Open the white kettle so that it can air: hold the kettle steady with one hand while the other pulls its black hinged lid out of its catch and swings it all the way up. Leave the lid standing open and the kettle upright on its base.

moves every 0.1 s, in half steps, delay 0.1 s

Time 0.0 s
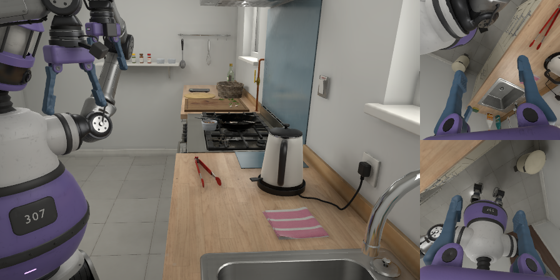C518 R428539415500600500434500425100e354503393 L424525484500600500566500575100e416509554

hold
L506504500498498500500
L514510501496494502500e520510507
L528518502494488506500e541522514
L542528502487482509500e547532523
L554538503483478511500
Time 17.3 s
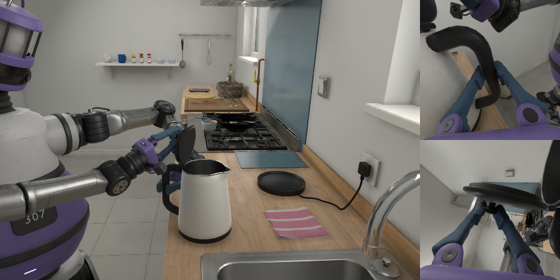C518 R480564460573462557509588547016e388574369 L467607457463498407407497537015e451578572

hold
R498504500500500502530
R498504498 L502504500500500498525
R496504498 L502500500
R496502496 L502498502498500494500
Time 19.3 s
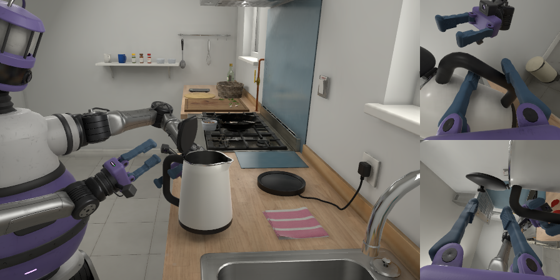C518 R464573447574463557508588547046e376577353 L468596457465497406427564525045e447580575

L543466513497472490500
L555482515496466492500
L559490517497464490500
L559494519497464490500e469518514
L561494520499464490500e473522510
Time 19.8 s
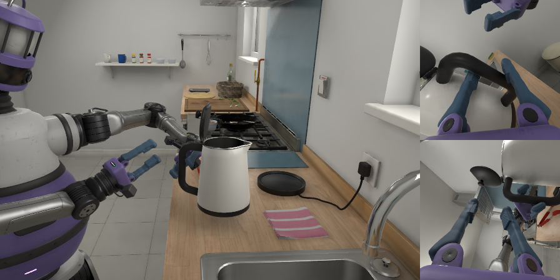C518 R464573447574463557508588547046e376577353 L483592461495497400423564502045e438582580

L561496520501464490500e477518509
L561496520501464490500e484514505
L563494520501464490500e488514503
L563494520503464490500e492516502
L565494522503464490500e496520498
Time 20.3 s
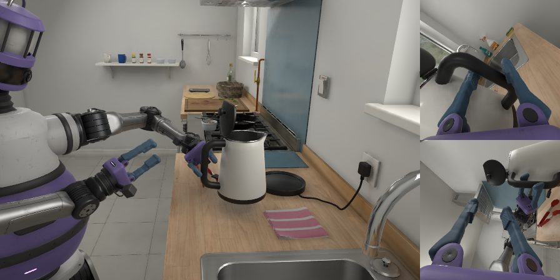C518 R464573447574463557508588547046e376577353 L502593467530496405427563474045e434586581

L567494522503464490500e500524496
L569494522505464490500e504530492
L569494524506466492500e509534488
L571492524507466490500e515534485
L573492524507464490500e519526485
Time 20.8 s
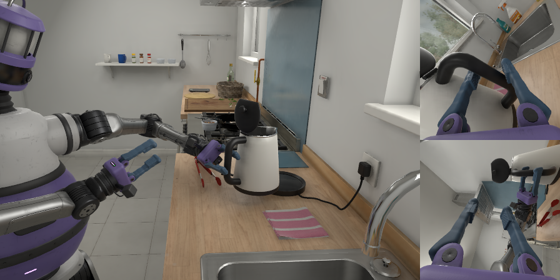C518 R464573447574463557508588547046e376577353 L519593473558497418437563454045e435593580

L573492526507464490500e527514482
L575492526506464492500e533506480
L579492527508464492500e541492480
L581492527508464492500e549470481
L582492529508464492500e557438481
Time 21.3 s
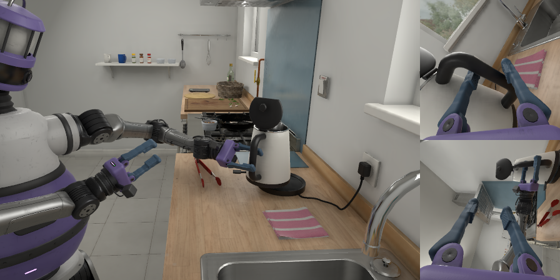C518 R464573447574463557508588547046e376577353 L544594482584497446459562433045e445597573

L582492529510464495500e566408476
L577496526510468495500
L567498522510474495500
L551504515510480495500
L535510510510486497500
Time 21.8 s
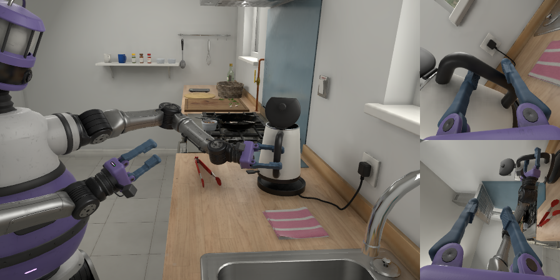C518 R464573447574463557508588547046e376577353 L563595490596497471479562424045e460576565

L518514503508492496500
L504512498
hold
L498496498514500499500
L498492498516500497500
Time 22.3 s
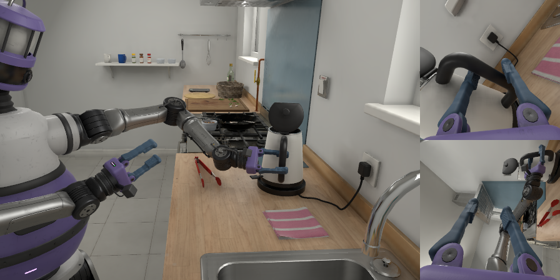C518 R464573447574463557508588547046e376577353 L566599490597497474481562423045e463572562

L498492498514500497500
hold
L498492498512500497500
hold
hold
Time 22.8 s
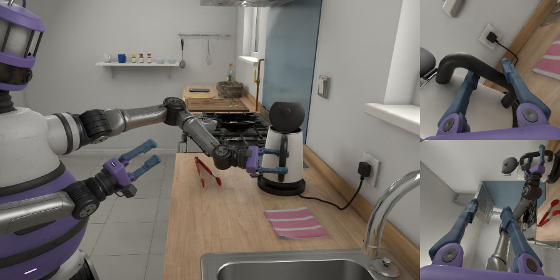C518 R464573447574463557508588547046e376577353 L566599490597498474482564425045e463572562

L498494500
hold
R494496500
hold
hold
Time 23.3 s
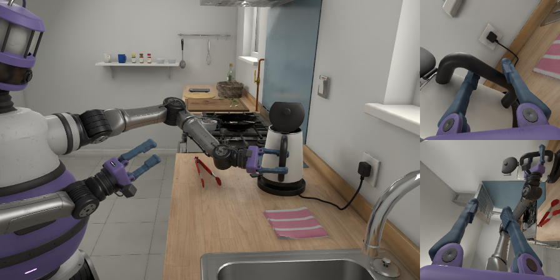C518 R464573447574463557508588547046e376577353 L566599490597498474482564425045e463573562

R496498498
hold
hold
L498496498e502504500
L500502498e504504496
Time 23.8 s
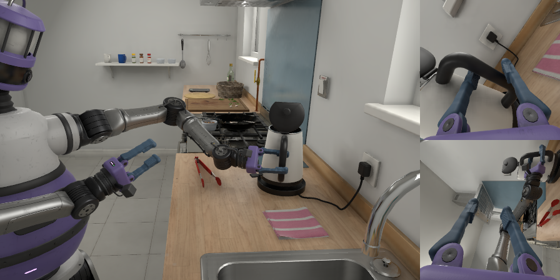C518 R464573447574463557508588547046e376577352 L566599490597498474482564425045e463573562

L502508498506500498500e506500494
L500508496e508498492
L498508498504500498500e506500494
L500504500502500498500e504502496
Re498500500 L500502500500500500500e502504498
